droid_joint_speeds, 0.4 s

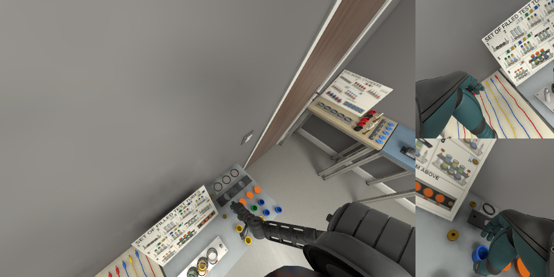R joints -34 28 -30 90 -51 -32 91, 191 -247 63, 0 0 -100, 99 -16 0, 50, tips 15 14 124, 24 79 126, 7 79 125, -10 40 66. L joints -14 87 -87 124 -62 -56 134, 82 367 243, 0 0 -100, -100 2 0, 96, tips 15 12 123, 21 -106 124, 4 -106 125, -13 -107 122. Torso joints 705. Base. Camera 217 -43 1057, 45 -34 -83, -60 -80 0

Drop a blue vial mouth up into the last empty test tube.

[0.03, 0.01, 0.05, -0.09, -0.01, 0.08, 0.06, 0.48, 0.000, 0.000, 0.000, 0.000, 0.000, 0.000, 0.000, 0.000, 0.000, 0.000, 0.000, 0.000, 0.00, 0.00, 0.00, 0.00, 0.00, 0.00, 0.00, 0.00, 0.000, 0.000, 0.000, 0.000, 0.000, 0.000, 0.000, 0.000, 0.000, 0.000, 0.000, 0.000, 0.000, 0.000, 0.000, 0.000]
